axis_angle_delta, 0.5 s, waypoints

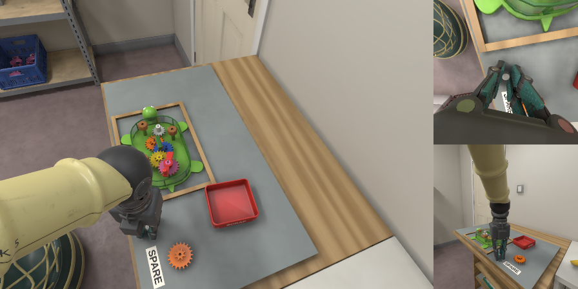R 649 -349 34, 0 0 -100, 83 -55 0, 16. Camera 668 -559 594, 32 49 -81, 88 -48 6

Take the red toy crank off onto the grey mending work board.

position: 0.0 0.1 1.5; rotation: 0.88 -0.48 -0.06 0.1; gripper: 2.3
